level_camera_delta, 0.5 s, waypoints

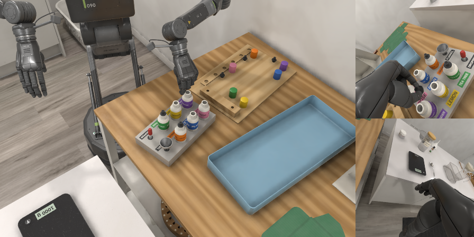R -446 765 800, 0 100 0, 22 0 -98, 96, tips 15 -12 123, 21 106 124, 4 106 125, -13 107 122, -28 104 102. L 22 898 896, 1 100 -2, -41 2 91, 2, tips 15 -34 124, 16 -57 126, 7 -44 65, -10 -41 58, -22 -41 53. Base. Camera 1081, 0 77 64, 100 0 0

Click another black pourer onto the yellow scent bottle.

R500500500500500500500 L474508481500502500498t501494498i501506498m500500500r500500500l500500500 B500500500
